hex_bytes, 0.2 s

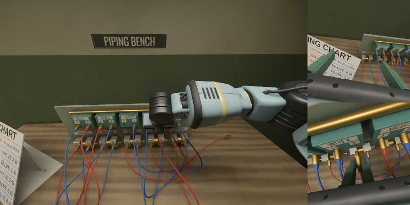R 15 337 351, -3 87 50, 100 1 4, 15. L -516 154 191, 9 55 83, 99 0 -11, 110. Base. Camera 1406, 0 49 87, 100 0 0

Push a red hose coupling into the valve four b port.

82F81981A800800800FF5800800800800800800000800800800
